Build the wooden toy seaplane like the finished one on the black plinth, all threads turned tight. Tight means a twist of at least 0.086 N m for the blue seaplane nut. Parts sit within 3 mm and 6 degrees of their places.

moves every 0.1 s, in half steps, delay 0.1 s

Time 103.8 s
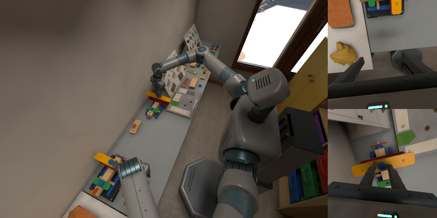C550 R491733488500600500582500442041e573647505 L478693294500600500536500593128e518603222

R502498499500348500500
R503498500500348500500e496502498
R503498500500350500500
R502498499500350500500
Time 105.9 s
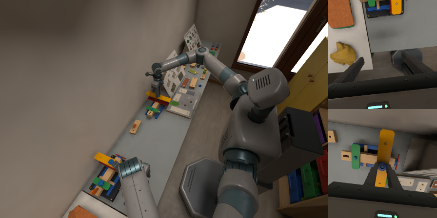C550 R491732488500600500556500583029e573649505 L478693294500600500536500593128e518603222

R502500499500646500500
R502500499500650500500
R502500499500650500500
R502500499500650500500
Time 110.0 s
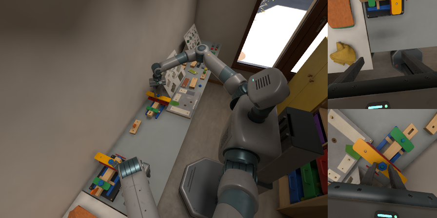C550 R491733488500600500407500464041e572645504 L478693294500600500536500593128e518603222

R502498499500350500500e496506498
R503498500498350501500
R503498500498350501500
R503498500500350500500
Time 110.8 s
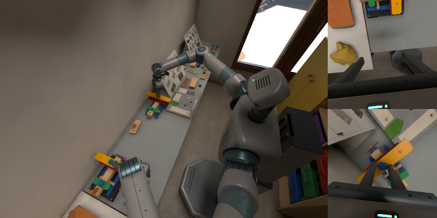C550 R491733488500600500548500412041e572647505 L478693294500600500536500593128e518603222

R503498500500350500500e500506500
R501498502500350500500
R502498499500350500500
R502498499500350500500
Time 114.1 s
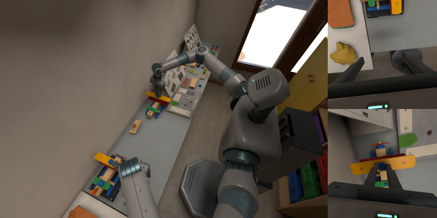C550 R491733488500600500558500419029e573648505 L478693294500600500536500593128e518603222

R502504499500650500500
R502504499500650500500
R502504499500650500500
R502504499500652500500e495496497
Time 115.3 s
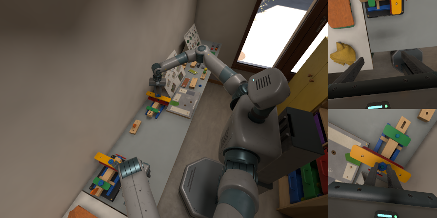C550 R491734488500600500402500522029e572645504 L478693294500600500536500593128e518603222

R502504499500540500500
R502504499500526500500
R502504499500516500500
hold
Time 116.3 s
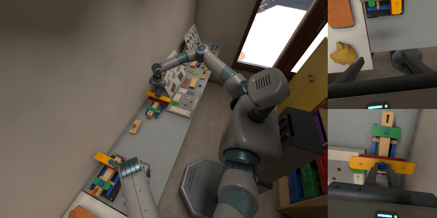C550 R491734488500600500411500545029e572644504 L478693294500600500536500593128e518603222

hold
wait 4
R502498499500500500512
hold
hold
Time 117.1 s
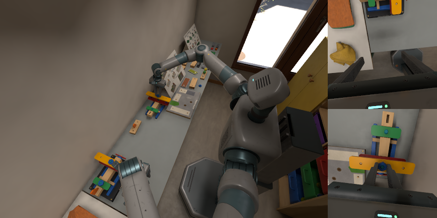C550 R491734488500600500411500545041e571644504 L478693294500600500536500593128e518603222

hold
R504494502
R505478503500496500500
R516464510500490500500
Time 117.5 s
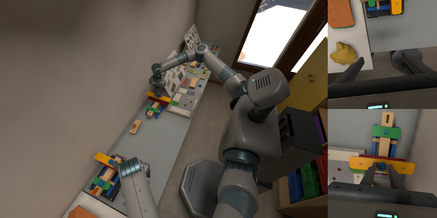C550 R491733488500600500411500545041e572643504 L478693294500600500536500593128e518603222

R547464528500474500500
R583474548500458500500
R612496567498444501500
R630510579498436501500
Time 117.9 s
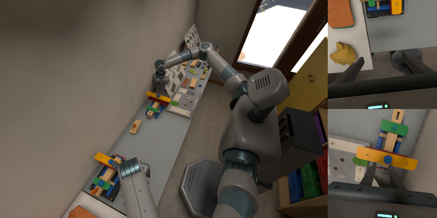C550 R501728495500600500404500526041e584642509 L477693294500600500536500593128e518603222

R639520584500432500500
R642524584500430500500e637518528
R642526584500430500500
R642524584500430500500
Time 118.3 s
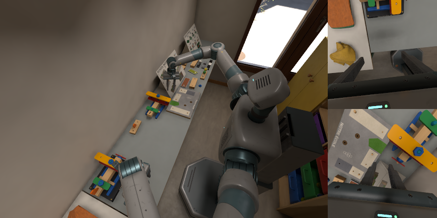C550 R524732509500600500401500488041e607646514 L478693294500600500536500593128e518603222

R642524584502430499500
R642526584502428499500
R642526584502428499500
R642526584500430500500
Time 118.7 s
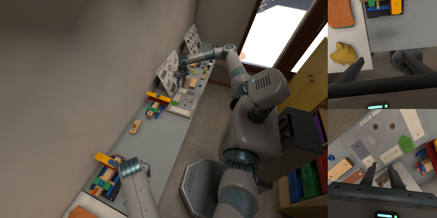C550 R547737523500600500414500450041e630651515 L478693294500600500536500593128e518603222

R642524584500430500500
R642524584502430499500
R642524584502430499500
R641526583502430499500
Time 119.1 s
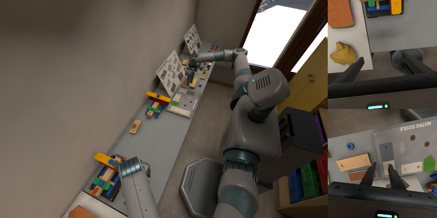C550 R569741537500600500440500420041e649656511 L478693294500600500536500593128e518603222

R638532582502430499500
R630542576500430500500
R608556563502438499500
R581564546502448499500
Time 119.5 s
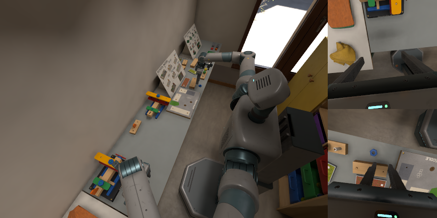C550 R591748550500600499474499403041e661658507 L478693294500600500536500593128e518603222

R549564527502462499500
R524554513502476499500
R510534505
hold
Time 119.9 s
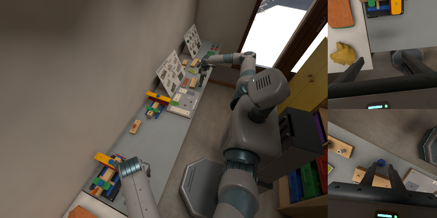C550 R597758554500600500491500400041e660659507 L478693294500600500536500593128e517603222

R502502499501498502500
hold
hold
R500506500
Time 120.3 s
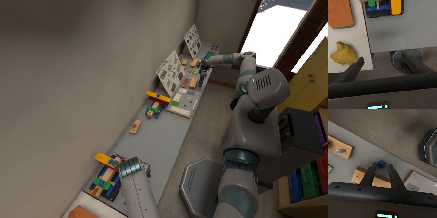C550 R597758554500600500492500400041e660659507 L478693294500600500536500593128e517603222

R500514503500498500500
R501520502
R501520502
R503518500
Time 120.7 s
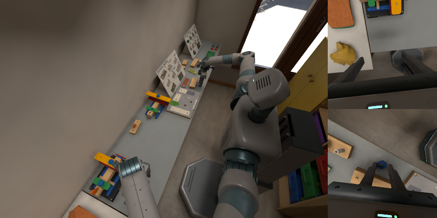C550 R597761555500600500493500400041e659659508 L478693294500600500536500593128e517603222

R502516499
hold
hold
hold
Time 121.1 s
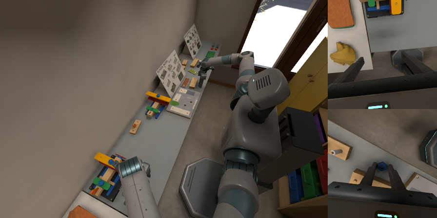C550 R597764555500600500493500400041e658659508 L478693294500600500536500593128e518603222

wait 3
R500498497
hold
hold
R500498497500500500460
hold
hold
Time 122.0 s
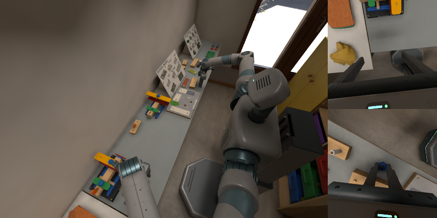C550 R597764554500600500493500400029e658659508 L478693294500600500536500593128e518603222

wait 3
R502484499
R499468498
R496440495
R488414489500498500500
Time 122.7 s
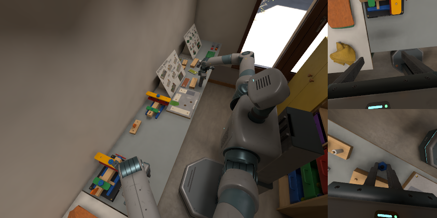C550 R596760554500600500493500400029e659658508 L478693294500600500536500593128e517603222

R470390473500486500500
R450378456500470500500
R423386437500450500500
R404404421500432500500
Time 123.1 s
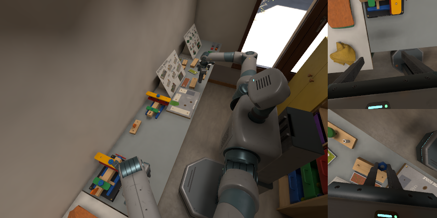C550 R589742549499600500507500400029e662657507 L478693294500600500536500593128e517603222

R387430410499420498500
R379450403499416498500
R375468399499414498500e411482531
R374480397498414501500e401476529 Le497496503
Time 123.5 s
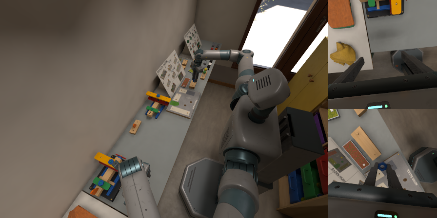C550 R570732534500600500550500414029e651655511 L478693294500600500536500593128e517603222

R372488396498414501500
R371490397498414501500
R370490396500414500500
R372492396500414500500
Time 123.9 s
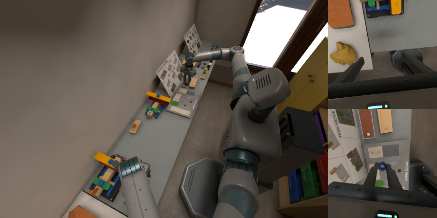C550 R549731517501600500585500447029e633651515 L478693294500600500536500593128e517603222

R372494396498414501500e360472505
R372492396498414501500
R371492397498414501500
R371492397498414501500
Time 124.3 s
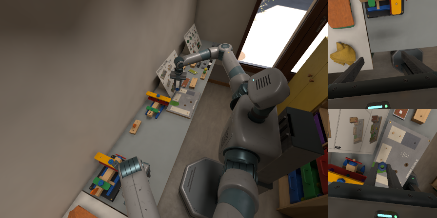C550 R527730500501600500600499494029e610647515 L478693294500600500536500593128e518603222

R371492397498414501500
R372492396500414503500e348488463
R372492396500414503500e352488455
R372494396500414503500
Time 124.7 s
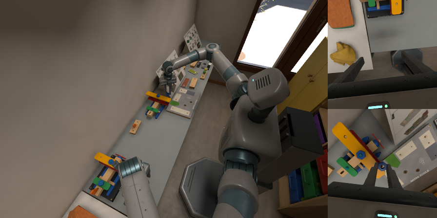C550 R506729484501600500591499542029e585645510 L477693294500600500536500593128e518603222

R374498397500414500500
R376506400500416500500
R392524413500422503500
R415544430500432503500
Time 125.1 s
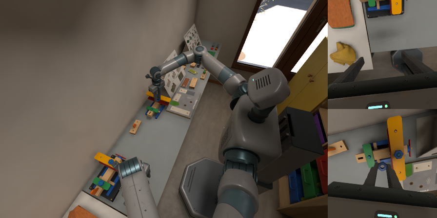C550 R486730467501600500561499579029e562646499 L477693294500600500536500593128e518603222

R447556456500450503500
R472556476500466503500
R489540491
hold
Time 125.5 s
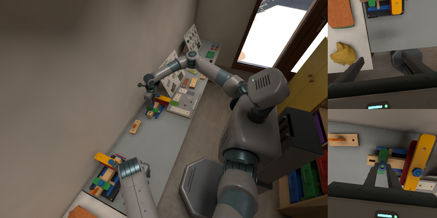C550 R479739462500600500541500591029e555651494 L477693294500600500536500593128e518603222

R500506500500496500500
R501500502500498500500
hold
hold
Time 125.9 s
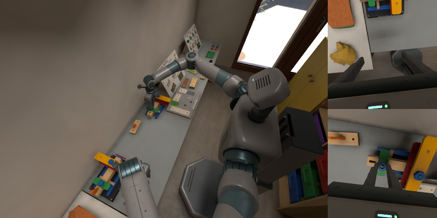C550 R478740462500600500539500592029e555652494 L477693294500600500536500593128e518603222

R504500502
R504504502
R504508502
R504510502e499502498
R504510502e497498497
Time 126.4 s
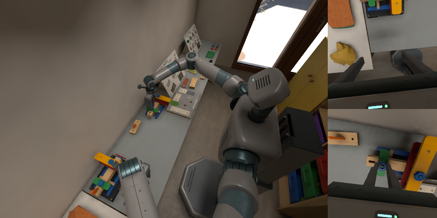C550 R478741462500600500540500592029e555652494 L477693294500600500536500593128e518603222

R503508500e493500495
R503508500e493504495
R502504499500504500500e499506498
R503504500500522500500
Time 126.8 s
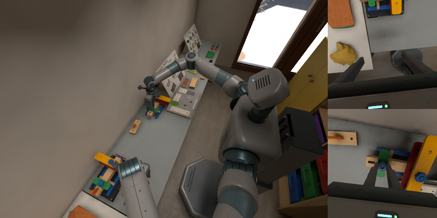C550 R479743462500600500540500592029e554652494 L477693294500600500536500593128e518603222

R503502500500548500500
R503500500500582500500
R503500500500610500500
R503500500500626500500e497498497
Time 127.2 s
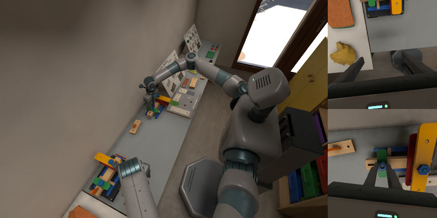C550 R479743462500600500571500570029e554653494 L478693294500600500536500593128e518603222

R503500500500634500500
R503500500500638500500
R503500500500640500500
R503500500500640500500e493498495
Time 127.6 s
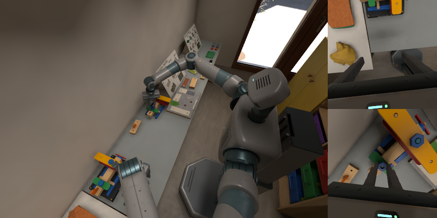C550 R479743462500600500600500501029e554652494 L477693294500600500536500593128e518603222

R501500502500638500500
R501500502500638500500
R503500500500640500500
R503500500500640500500e493496495
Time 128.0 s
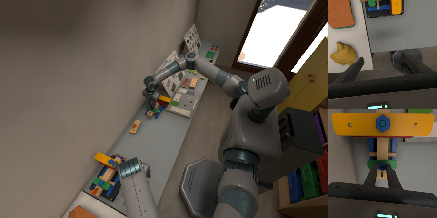C550 R478743462500600500571500430029e554652494 L478693294500600500536500593128e518603222

R503500500500640500500
R503500500500638500500
R503500500500638500500
R503500500500640500500e492492494
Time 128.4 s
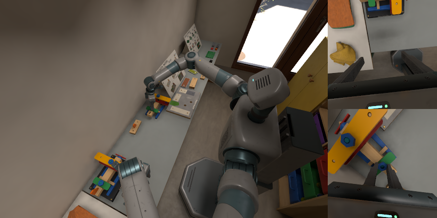C550 R478743462500600500501500400029e554651493 L477693294500600500536500593128e518603222

R503500500500640500500
R503500500500640500500
R503500500500640500500
R503500500500640500500
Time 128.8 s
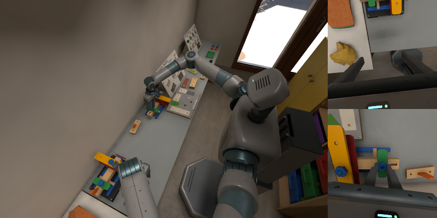C550 R478743462500600500429500429029e554649493 L477693294500600500536500593128e518603222

R503500500500638500500
R503500500500638500500e493498495
R503500500499640498500
R503500500499640498500
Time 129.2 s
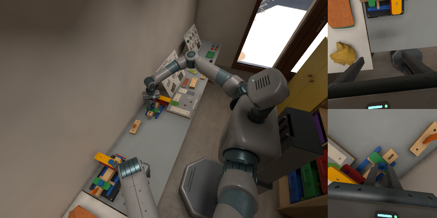C550 R479743462500600500400500500029e553649493 L477693294500600500536500593128e518603222

R503500500500632500500e492494494
R503500500500596500500
hold
hold
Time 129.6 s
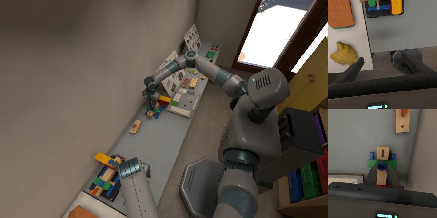C550 R479744462500600500417500556029e553647493 L478693294500600500536500593128e518603222

hold
hold
hold
R503500500500500500512
hold
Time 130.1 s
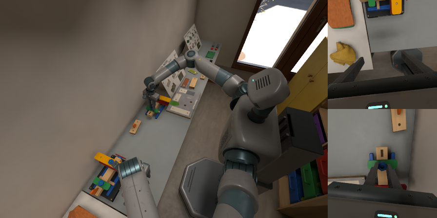C550 R479744462500600500419500558029e553647493 L478693294500600500536500593128e518603222

hold
hold
R501498502500482500500
R501498502500448500500
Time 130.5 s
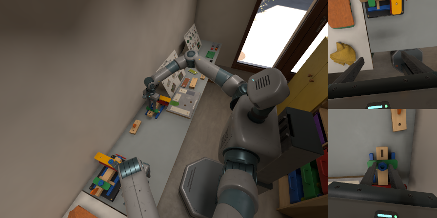C550 R479744462500600500418500557041e553648493 L477693294500600500536500593128e518603222

R503498500500410500500
R503498500500380500500
R503498500500362500500e500508500
R503498500500354500500
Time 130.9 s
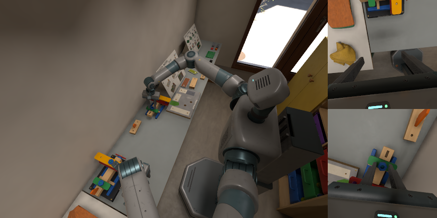C550 R479744462500600500400500501041e553649493 L478693294500600500536500593128e518603222

R503498500500350500500
R503498500500350500500
R503498500500350500500e500506500
R501498502500350500500
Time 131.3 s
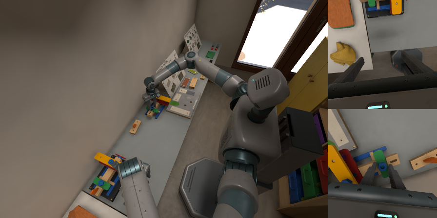C550 R479744462500600500433500426041e554650493 L477693294500600500536500593128e518603222

R501498502500350500500
R501498502500350500500
R503498500500350500500e500508500
R503498500499350498500
